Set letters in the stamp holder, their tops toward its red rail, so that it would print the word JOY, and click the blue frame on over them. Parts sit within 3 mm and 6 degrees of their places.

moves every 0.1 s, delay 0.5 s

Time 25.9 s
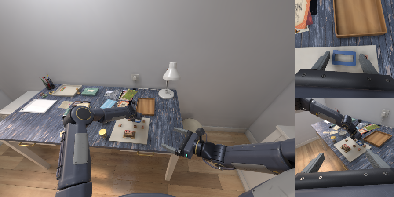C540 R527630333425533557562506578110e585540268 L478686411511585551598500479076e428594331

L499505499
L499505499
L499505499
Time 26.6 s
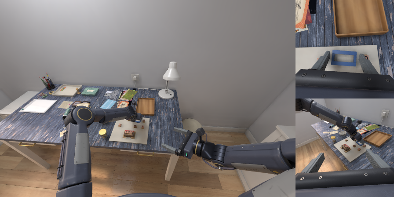C540 R527630333425533557562506578110e585540268 L478689411511585551598500479076e428596331

hold
L500500499
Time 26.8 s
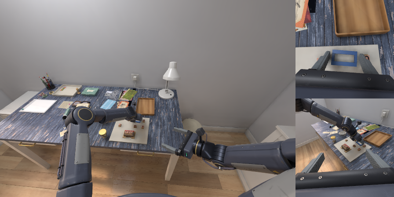C540 R527630333425533557562506578110e585540268 L478690411511585551598500479076e429597332

hold
hold
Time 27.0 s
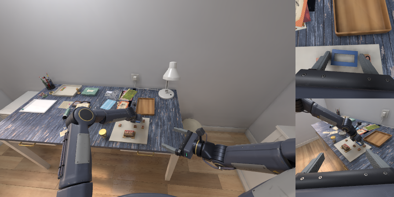C540 R527630333425533557562506578110e585540268 L478692411511585551598500479076e429597332

L500499499500500500460
L500499499500500500460
